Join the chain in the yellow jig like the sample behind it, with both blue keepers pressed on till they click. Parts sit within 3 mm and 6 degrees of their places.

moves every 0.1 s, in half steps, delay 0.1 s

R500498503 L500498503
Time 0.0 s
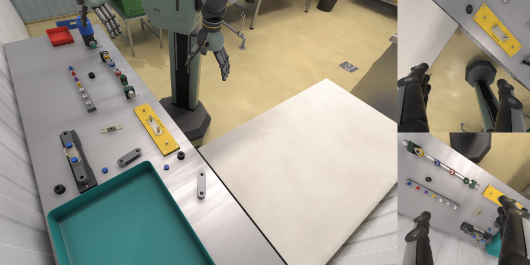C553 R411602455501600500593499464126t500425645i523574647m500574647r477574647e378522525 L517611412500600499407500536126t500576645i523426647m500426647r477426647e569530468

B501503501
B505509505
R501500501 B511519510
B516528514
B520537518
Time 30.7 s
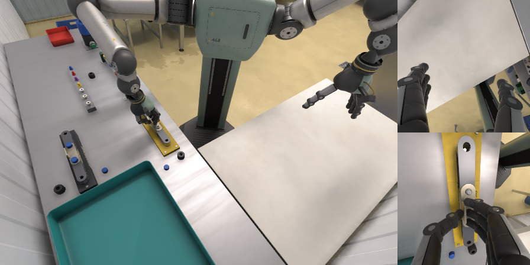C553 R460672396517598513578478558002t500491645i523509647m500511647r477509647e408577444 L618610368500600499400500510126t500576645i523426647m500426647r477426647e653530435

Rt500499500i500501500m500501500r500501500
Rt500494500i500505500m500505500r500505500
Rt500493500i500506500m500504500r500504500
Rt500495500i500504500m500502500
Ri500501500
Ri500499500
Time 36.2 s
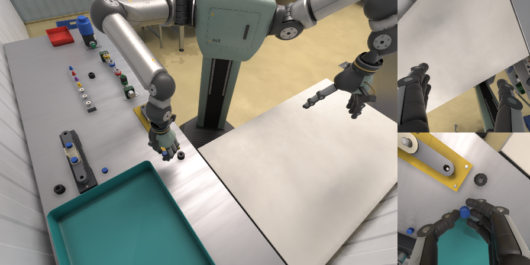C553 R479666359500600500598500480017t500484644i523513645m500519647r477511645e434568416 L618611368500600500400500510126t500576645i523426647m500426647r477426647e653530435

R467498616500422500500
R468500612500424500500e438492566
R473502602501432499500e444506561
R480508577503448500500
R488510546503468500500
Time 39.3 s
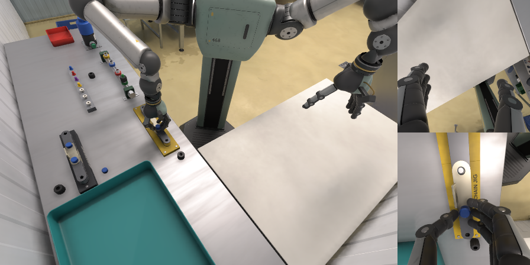C553 R469673390500600500583500555024t500480645i523516645m500522647r477514645e417571432 L618610368500600499400500510126t500576645i523426647m500426647r477426647e653530435

Rt500498500i500503501m500499500r500504501
Ri500503501r500504501
R501498501i500503501r500504501
R501494501t500499500
R500488503
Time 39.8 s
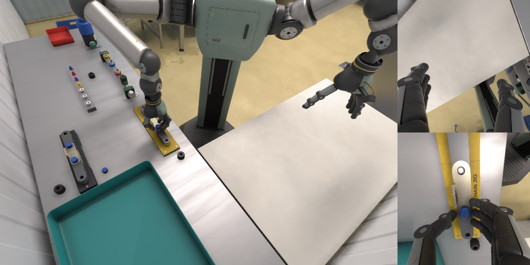C553 R469673390500600500583500555026t500478645i523520646m500521647r477520646e417571432 L618610368500600499400500510126t500576645i523426647m500426647r477426647e653530435

R500482503t500501501i500500501m500497500r500500501
R503480503t500505500i500496500m500494499r500496500
R504484504i500496500m500494500r500496500
Rt500506500i500495500m500495500r500495500
Rt500505500i500496500m500495500r500496500
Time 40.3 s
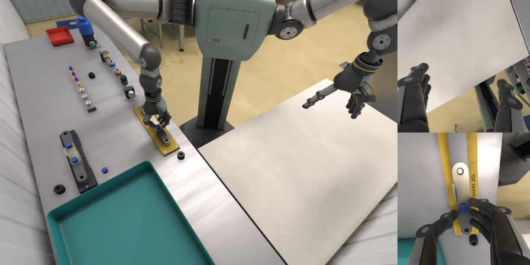C553 R469669391500600500583500555016t500482645i523516646m500516647r477517646e416570433 L618610368500600499400500510126t500576645i523426647m500426647r477426647e653530435

Rt500505500i500495500m500495500r500496500
R500502503t500505500i500495500m500495500r500495500
R500506503t500505500i500495500m500495500r500495500
R500510503t500505500i500495500m500494500r500495500
R500516500t500505500i500495500m500495500r500495500
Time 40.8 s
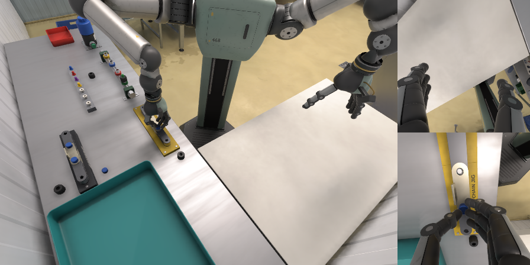C553 R469670391500600500583499555003t500488645i523510647m500509647r477511647e416570433 L618610368500600499400500510126t500576645i523426647m500426647r477426647e653530435

R499526501t500501500i500495500m500495500r500495500
R497532500t500502499i500499500m500499500r500500499e506508489
R497538500t500512495i500496498m500495498r500496498
R494538500t500522489i500492496m500490497r500492496
R496536501t500527484i500488493m500486495r500488494
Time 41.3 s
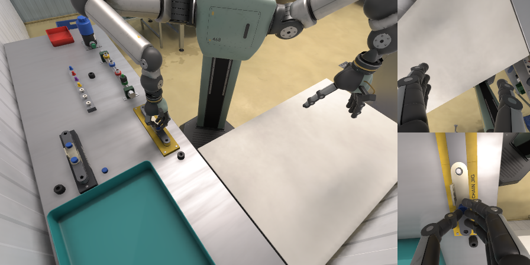C553 R469671391500600499583501555000t500491644i523503645m500506644r477504645e417570433 L618610368500600499400500510126t500576645i523426647m500426647r477426647e652530435

R501522504t500525486i500491495r500491496
R503508506t500523488i500496498r500496498
R504496507t500514492i500504501m500495499r500505501
R504488507t500497499i500513504m500506502r500517505
R503490506t500485502i500520505m500513503r500523506
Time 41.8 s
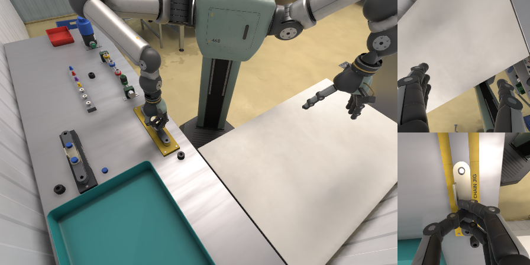C553 R469670390500600500583500555000t500494643i523501643m500508645r477501642e417570433 L618611367500600500400500509126t500576645i523426647m500426647r477426647e652530435

R500496503t500483502i500520504m500513502r500520504
R499508501
R500518500
R500518500r500502500
R500514503
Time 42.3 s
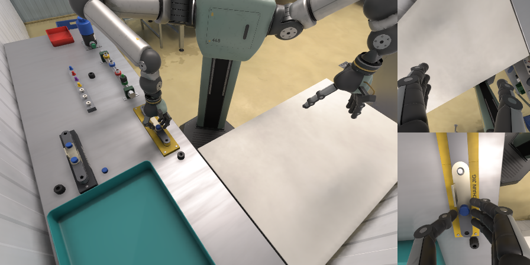C553 R469673391500600501583499555025t500478645i523521647m500521647r477521647e417571433 L618610368500600499400500510126t500576645i523426647m500426647r477426647e653530435

R500508503
hold
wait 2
Rt500503500i500496500m500497500r500497500
Rt500504500i500494500m500495500r500495500
Rt500504500m500495500
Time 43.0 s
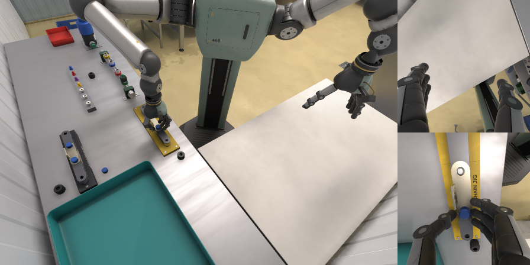C553 R469674391500600500583499555025t500477645i523520647m500521647r477521647e417572432 L618610368500600499400500510126t500576645i523426647m500426647r477426647e653530435

Rt500504500i500495500m500500499r500495500
Rt500502500i500499499m500499499r500499500
Rt500502499i500497499m500497499r500499500
Rt500505498i500495498m500495499r500499499
hold
R500496503i500494498m500495499r500498499
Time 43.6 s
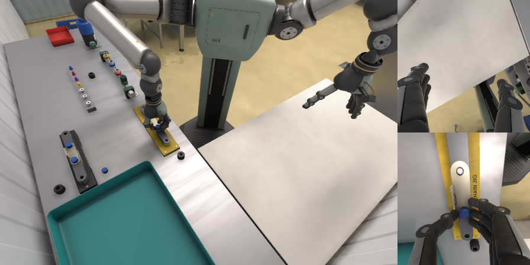C553 R469674391500600501583499555018t500482644i523517647m500518646r477514646e417572432 L618610368500600499400500510126t500576645i523426647m500426647r477426647e653530435

R500494503
R500490500
R500486500
Ri500497499
R500494503t500504499m500494498
Rt500503499
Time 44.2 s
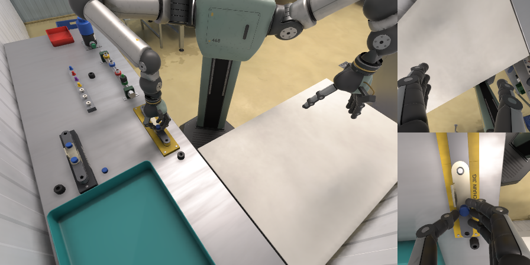C553 R469672391500600500583500555018t500483644i523512645m500518647r477514645e417571433 L618610368500600499400500510126t500576645i523426647m500426647r477426647e653530435

Rt500501500i500501501m500495499r500501501
hold
hold
R499484501t500501500m500498499
R495468497500504500500t500501500i500499500m500500499r500499500
R481456482500516500500t500499500i500500499m500502500r500500499
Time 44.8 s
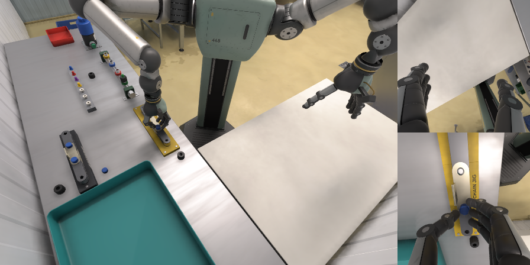C553 R468669390500600500584500554015t500484644i523513646m500517646r477515646e416569434 L618610368500600499400500510126t500576645i523426647m500426647r477426647e653530435

R461454462500530500500t500494501i500507500m500505501r500505500e501478510
R440470439500548500500t500491500i500511500m500507500r500509500
R422490422499562501500t500492501i500510501m500505500
R414500416499568501500
R411500413499570501500
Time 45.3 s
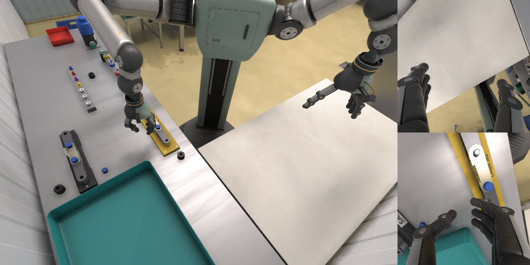C553 R451663373501600500599499511030t500476645i523523646m500523647r477523646e417568434 L618610368500600499400500510126t500576645i523426647m500426647r477426647e653530435

R411500410499572501500r500501500
R414504413500570503500t500499500e538514447
R415514415500568503500e549520438
R422524422499562501500e553530436
R438528437497550503500
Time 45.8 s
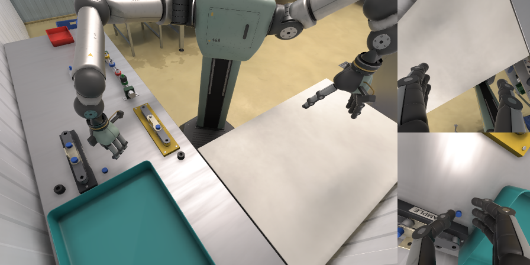C553 R428666349501600501585500448031t500474645i523524647m500524647r477523646e427574420 L618611368500600499400500510126t500576645i523426647m500426647r477426647e653530435

R456528456497534503500
R476526476499520501500
R492520494
R500512500
R500506503499500501500
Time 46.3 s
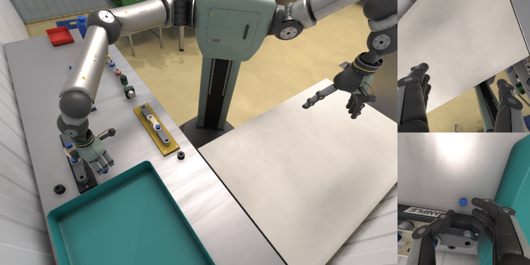C553 R422673342500600501575500434031t500474645i523524647m500524647r477523646e434580413 L618610368500600499400500510126t500576645i523426647m500426647r477426647e653530436

hold
hold
hold
R500504503
R496512504
R496528504
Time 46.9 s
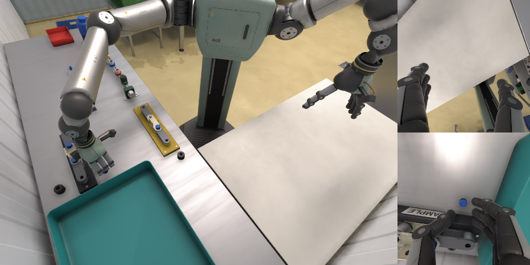C553 R421674342500600500575500434031t500474645i523524647m500524647r477523646e433581413 L618610368500600499400500510126t500576645i523426647m500426647r477426647e653530435

R500542503
R503546503
R501542501t500502500i500498500m500498500r500499500
R500528503t500505500i500495500m500495500r500495500
R501514504t500505500m500495500r500496500
